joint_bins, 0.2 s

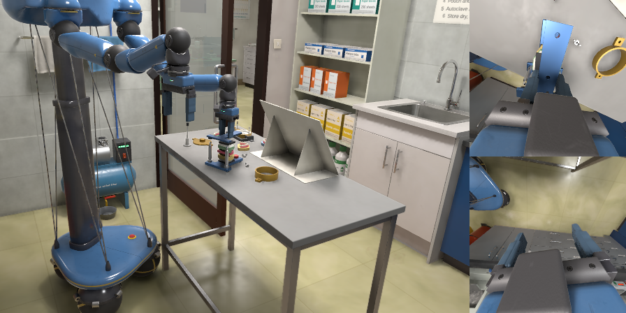R joints 20 75 37 0 -112 -90, 707 -448 343, 0 0 -100, 94 -35 0, 94. L joints -18 56 41 0 -98 89, 690 21 149, 0 0 -100, 95 -31 0, 36. Torso joints 736. Base. Camera 1282 -1526 648, -31 89 -34, 94 35 4

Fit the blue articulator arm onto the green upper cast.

128 128 128 128 128 128 255 129 126 131 128 127 127 71 128 128 128 128
